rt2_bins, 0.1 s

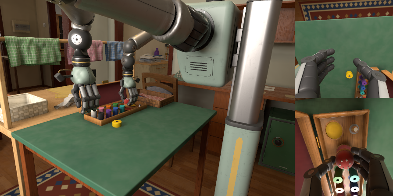R 510 -82 55, -1 0 -100, -100 9 1, 43, tips 0 -29 145, 23 26 146, 0 31 147, -23 26 146. L 396 342 157, 1 -1 -100, 98 -18 1, 49, tips 0 34 145, 23 -32 147, 0 -32 147, -23 -32 147. Base. Camera -148 809 389, 49 -83 -27, -85 -52 4

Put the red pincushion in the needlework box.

0 128 128 127 128 128 128 198 128 128 128 128 128 128 128 128 128 128 128 128 128 128 128 128 128 128 155 128 128 128 128 128 128 128 128 128 128 128 128 128 128 128
